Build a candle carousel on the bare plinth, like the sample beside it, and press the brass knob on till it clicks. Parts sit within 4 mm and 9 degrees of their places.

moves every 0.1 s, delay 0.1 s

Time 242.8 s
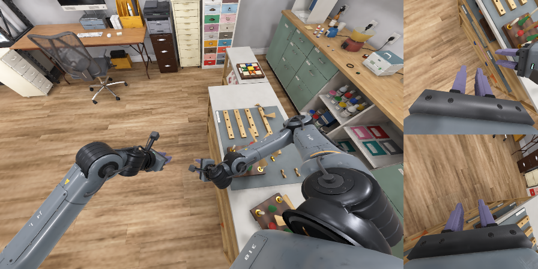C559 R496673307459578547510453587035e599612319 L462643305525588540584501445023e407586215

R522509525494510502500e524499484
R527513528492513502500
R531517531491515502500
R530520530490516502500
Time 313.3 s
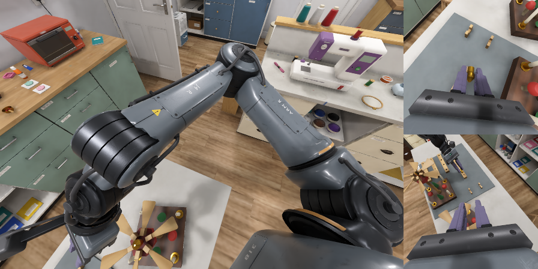C560 R435590233452572449427499568023e517546325 L383654158503577564600500496021e427535108

L455495475488490502500
L455497475488489502500
L456499475488489502500
L461500478489490502500
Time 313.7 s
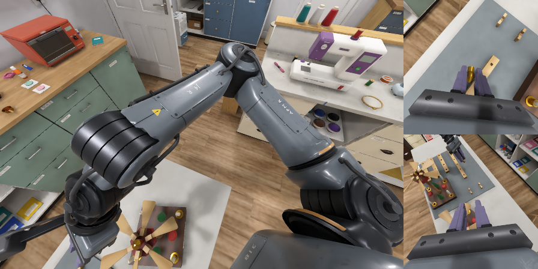C560 R435590233452572449427499568023e517546325 L363652146492587549599502512021e425534110

L469500482490492502500
L479500487492494501500
L489500493495496501500
L494500496497497501500
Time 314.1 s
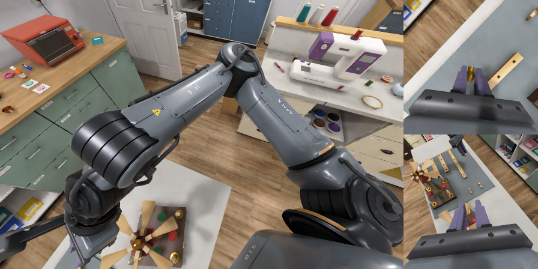C560 R435590233452572449427499568023e517546325 L351652139486592535597506522021e421536113

L497500498
hold
hold
B499500500
B493497500
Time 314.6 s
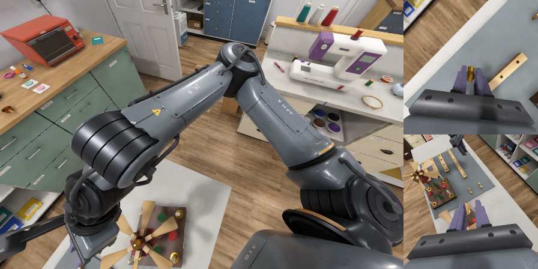C560 R435590233452572449427499568023e517546325 L350652138485593533597507524021e420536113

B481492500
B468487500
R504501498 B458483500
B450480500
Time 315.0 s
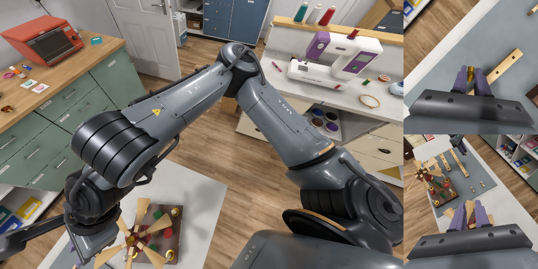C559 R437593232451572450428499569023e523550322 L351655139485593534597508523021e424540111

B446479500
B445479500
B449480500
B456482500
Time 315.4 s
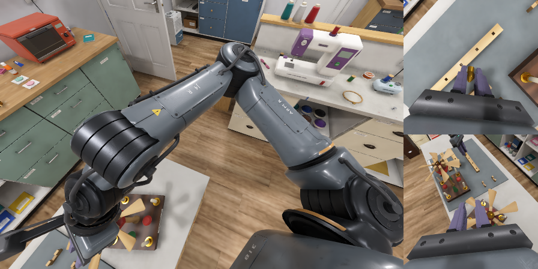C559 R439593232451572450428499569023e521550322 L352656138485593534597507522021e422540112

B466486500
B477491500
B490496500
hold
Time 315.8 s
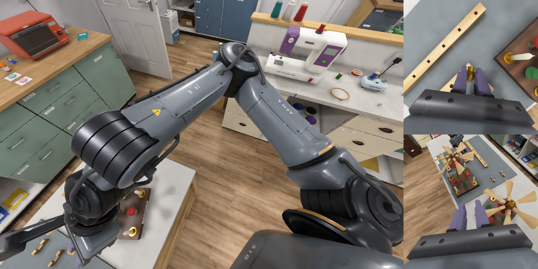C559 R434595232451572450428499569023e516552322 L347658139485593534597507522021e416542112

hold
hold
hold
hold
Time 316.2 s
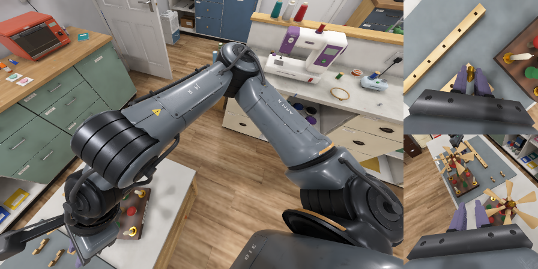C559 R436592233452572449427499568023e518549324 L351655138485593534597507524021e422538112

hold
L502489501499497498500
L505476502497494496500
L508464504496490493500
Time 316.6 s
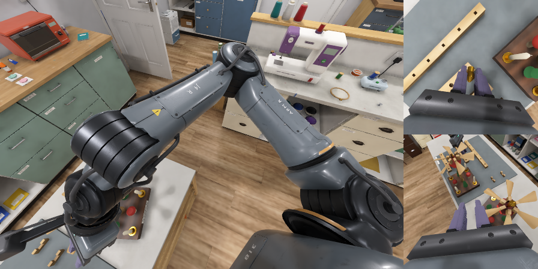C559 R436592233452572449427499568023e518549324 L352653138485593533596506526021e422537113

L511457506495487491500
L513455508494487490500
L514458509494486489500
L516461510494486489500
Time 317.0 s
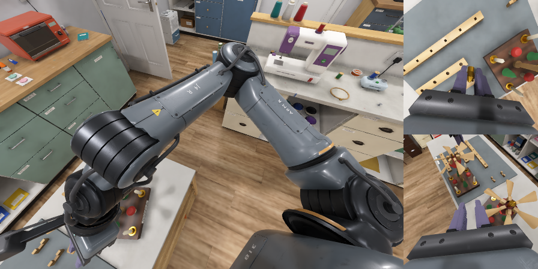C559 R436592233452572449427499568023e518549324 L355638140490596525592499540021e427524116

L517465510494486489500
L518469510494485490500
L518472511494485490500
L519475512494486489500
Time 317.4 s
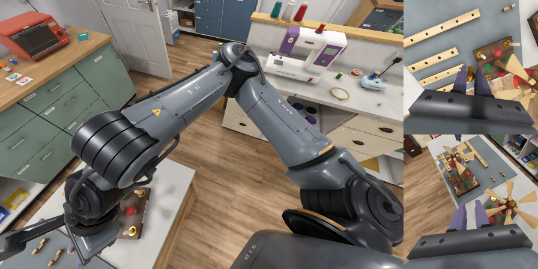C559 R436592233452572449427499568023e518549324 L363619145503599514578489562021e431514123

L519478513494486489500
L519481513494486490500e498496508
L519483512494486490500e496501504
L520486512495486489500e493503503
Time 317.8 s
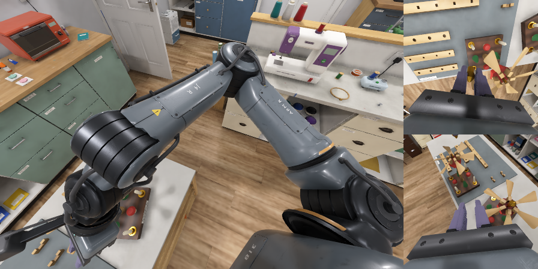C559 R436592233452572449427499568023e518549324 L371610149514599507563485576021e431509128

L519488513494486489500e492502505
L519490513494486490500
L519491512494486490500
L519492512494485489500e495495516
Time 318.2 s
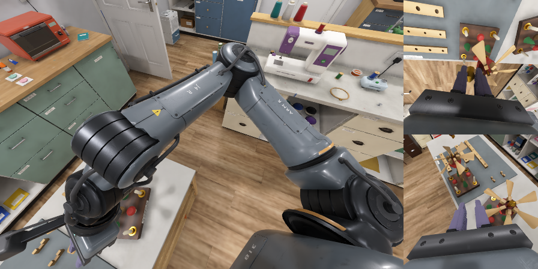C559 R436592233452572449427499568023e518549324 L380604156530595503539484591021e429510130

L518494512494485489500e495496516
L517496512494486490500
L516496511494486490500
L515497511495486490500e494498512
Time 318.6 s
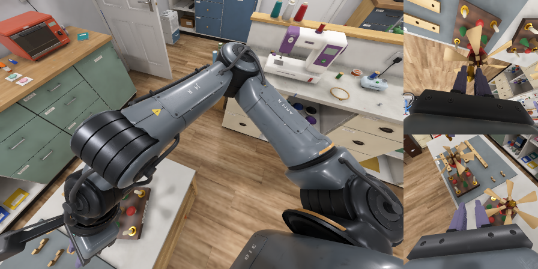C559 R436592233452572449427499568023e518549324 L388601161544590503516489598021e426509136

L514499510495486490500e495497513
L512502508494487490500
L510506507495488492500
L506513504497493495500e492510495
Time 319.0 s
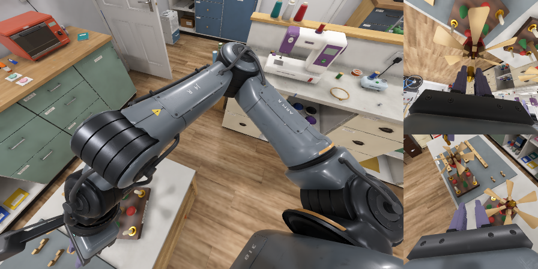C559 R436592233452572449427499568023e518549324 L394601166557582506494497600021e423509141

L502517502499497498500e493510494
L501513500
L500507500
hold
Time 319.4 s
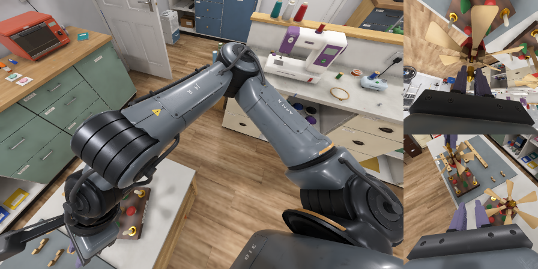C559 R436592233452572449427499568023e518549324 L396607167560580508486500599021e420513138

hold
L500500500
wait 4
L500501500
L499503500500500499500
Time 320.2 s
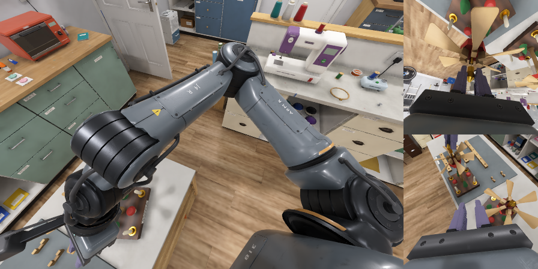C559 R436592233452572449427499568023e518549324 L396607167560580508486500599021e420513138

L499505500
L499505500
L500505500
L501503500
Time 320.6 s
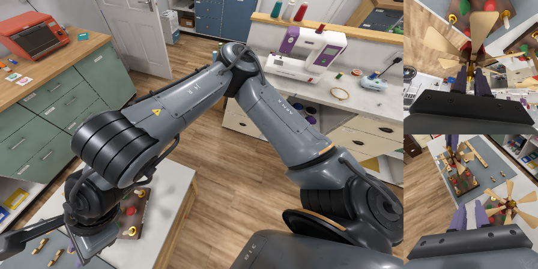C559 R436592233452572449427499568023e518549324 L396609167560579508486500599021e419514138

L501502501
L501502500
L500504500
L499505500
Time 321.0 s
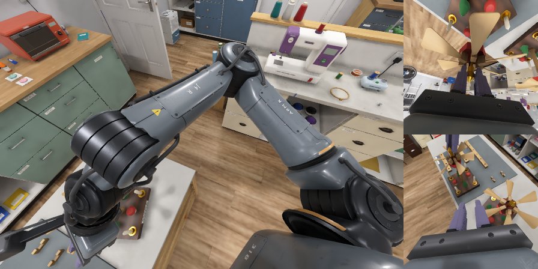C559 R436592233452572449427499568023e518549324 L396611167560579508486500599021e419515137

L499506500
L500506500
L501504500
L500500500
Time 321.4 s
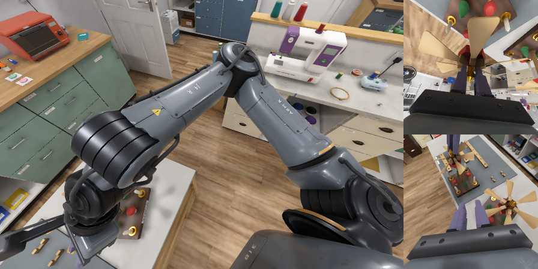C559 R436592233452572449427499568023e518549324 L396613167561579508486500599021e418517137

hold
hold
hold
hold
hold
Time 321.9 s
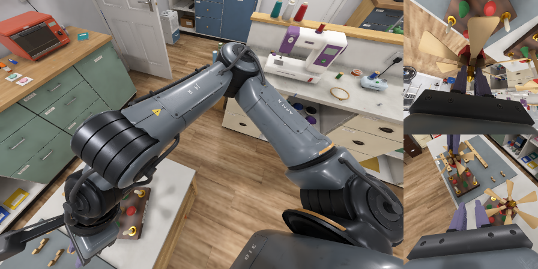C559 R436592233452572449427499568023e518549324 L396613167560579508486500599021e418517137

hold
L500502500
L501504500
L502506500
L502507500
L503509500
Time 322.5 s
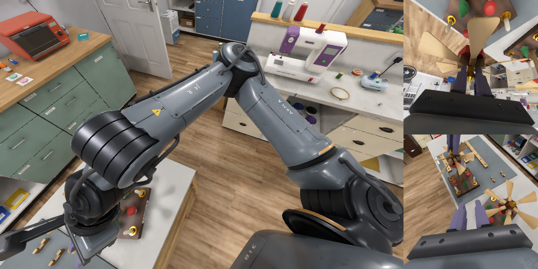C559 R436592233452572449427499568023e518549324 L396613167561579509486500599021e417517137

L503511500
hold
L503509499
hold
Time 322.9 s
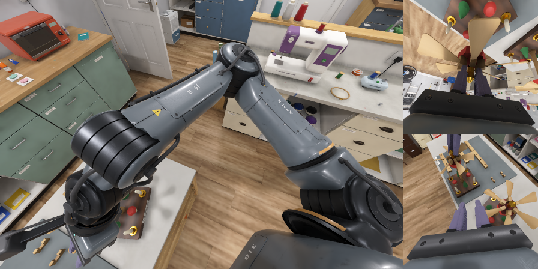C559 R436592232452572449427499568023e518549324 L396614167561579508486500599021e417518137

hold
L503505500
L502501500
L501499500
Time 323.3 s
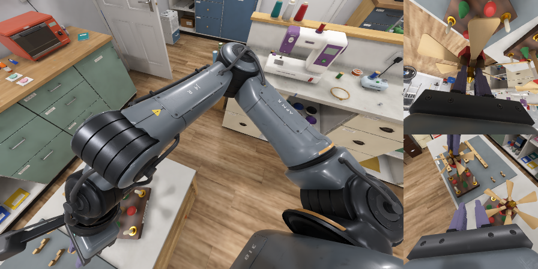C559 R436592233452572449427499568023e518549324 L396614167561579508486500599021e417518136

L500498500501500500510
L499498500501500500508
hold
hold
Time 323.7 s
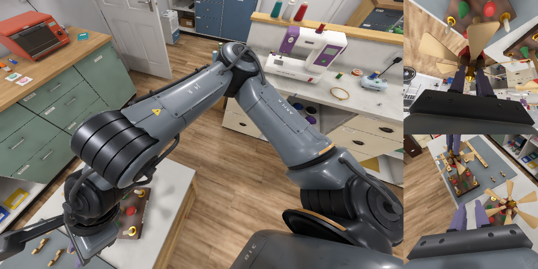C559 R436592233452572449427499568023e518549324 L396613167560579509486499599031e418517136

L500499500
L496491499
L491482498
L486472498
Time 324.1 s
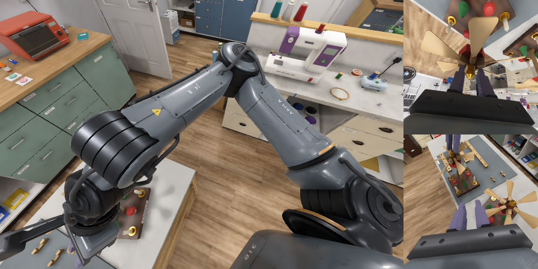C559 R436592233452572449427499568023e518549324 L395610167560579509486499599029e418516137

L481468495500500502528
L475479486500499508500
L470495476501498514500
L466506468501497517500
